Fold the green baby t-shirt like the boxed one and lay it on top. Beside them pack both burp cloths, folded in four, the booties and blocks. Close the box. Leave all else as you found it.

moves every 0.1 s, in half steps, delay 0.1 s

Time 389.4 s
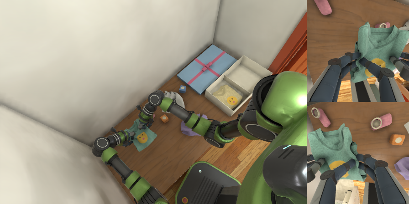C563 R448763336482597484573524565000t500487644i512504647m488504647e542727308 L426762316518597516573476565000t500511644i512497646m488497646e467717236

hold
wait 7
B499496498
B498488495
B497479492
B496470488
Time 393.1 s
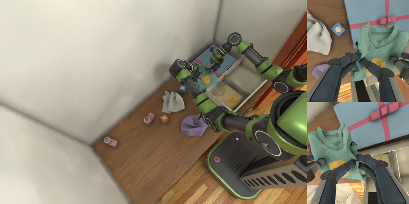C563 R555762425478597489587524542000t500488644i512504647m488504646e638727373 L528762412521597511587476542000t500511644i512497646m488497646e545717324

hold
hold
hold
hold
hold
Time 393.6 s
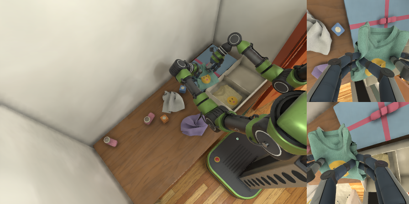C563 R555762425479597489587524542000t500488644i512504647m488504646e637727373 L528762412521597511587476542000t500511644i512497646m488497646e545717324

R515498495500498500500 L515498493499498504500
R528498489500494500500 L532498484498496506500
R547500484500492500500 L552500475495492509500
R559500480501490498500 L567500470494488510500
R567500476501488498500 L575500466493488512500
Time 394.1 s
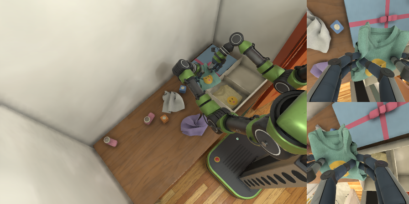C563 R558762424479597489586524544000t500488644i512504647m488504646e639728371 L532762410518598510587479544000t500511644i512497646m488497646e548720321

R569500477501486498500 L577502465492486514500
R569502477501486498500 L577504465491486514500
R567504476501486498500 L577504465491486514500
R567504476501486498500 L577504465491488514500
R568506474501486498500 L577506465491488514500
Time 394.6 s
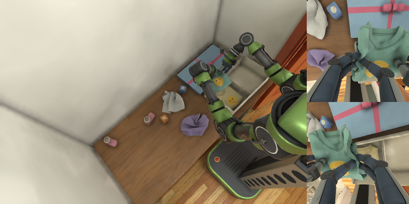C563 R573763419481597488582523553000t500488644i512504647m488504646e646729365 L548763403508600505584491554000t500510644i512497646m488497647e559725311

R568508474501488498500 L577508465488488515500
R565512476501488498500 L576512465487488517500
R563518475501488498500 L576518465487488517500
R560524478501488498500 L570524467487488518500
R548540480501488498500 L556540472487488517500
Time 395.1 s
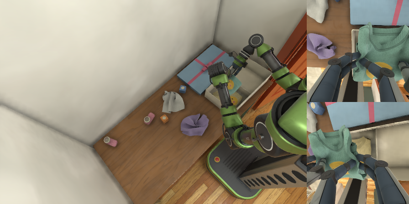C563 R587765414483598487577522560000t500488644i512504647m488504646e651730358 L564765396496600496579505562000t500510644i512497646m488497647e566728304

R534554485501490498500 L537552482489490513500
R517562489 L519564488493494508500
R507562494501496498500 L509564493
R501554496 L502556494
R501542498 L501542496
